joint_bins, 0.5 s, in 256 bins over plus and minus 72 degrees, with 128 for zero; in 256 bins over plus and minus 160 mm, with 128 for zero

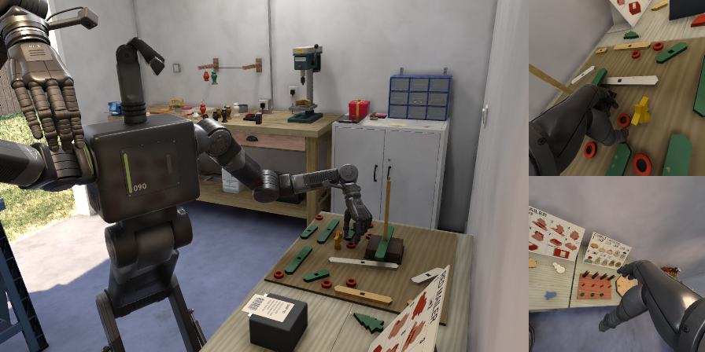R joints 123 45 -66 86 -95 111 -141, 438 -261 603, 0 0 -100, 100 0 0, 96, tips 15 -12 123, 21 106 124, 4 106 125, -13 107 122, -28 104 102. L joints -13 41 53 75 72 -90 -58, 244 616 48, -5 -17 -98, -97 25 0, 29, tips 15 -16 124, 15 -77 126, 7 -44 74, -10 -40 66, -22 -40 59. Torso joints 356. Base. Camera 1117 -381 739, -77 55 -33, 60 80 -4

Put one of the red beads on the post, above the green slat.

128 128 128 128 128 128 128 255 128 128 128 128 128 128 128 128 128 128 128 128 128 128 128 128 127 127 126 127 130 125 55 128 124 128 128 134 127 128 128 128 128 128 128 128 128 128 128 128 128 128
